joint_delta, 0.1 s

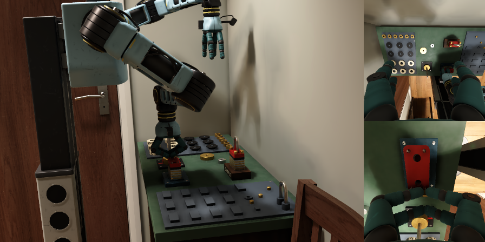R joints 54 6 -103 102 51 -84 -77, 244 63 862, 0 -1 -100, -100 0 0, 2, tips 19 -9 108, 19 10 108, -19 6 108, -19 -6 108. L joints 110 54 -94 108 -75 98 -36, 441 217 1192, 0 0 -100, 0 -100 0, 112, tips 19 66 131, 19 -66 131, -19 -66 131, -19 66 131. Torso joints 814. Base. Camera 99 -1387 1305, 13 97 -21, 99 -14 -5

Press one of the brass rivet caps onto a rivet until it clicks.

R498506497502494508499498t500503499i500494498m500497498r500501499 L501499501499501501500500 B500500500
